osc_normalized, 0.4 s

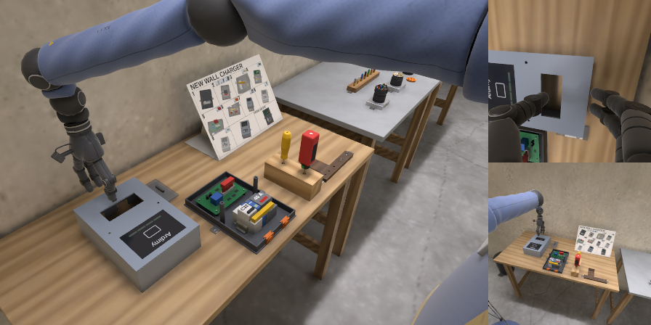R 965 -112 139, -15 0 -99, 99 -2 -15, 73, tips 0 -49 177, 15 47 178, -15 47 178. Base. Camera 202 212 790, 50 -62 -60, -77 -64 2

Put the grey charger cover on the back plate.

[0.007, 0.002, -0.024, 0.000, 0.000, 0.000, 0.03, 0.000, 0.000, 0.000, 0.000, 0.000, 0.000, 0.000, 0.000, 0.000, 0.000, 0.000, 0.000]
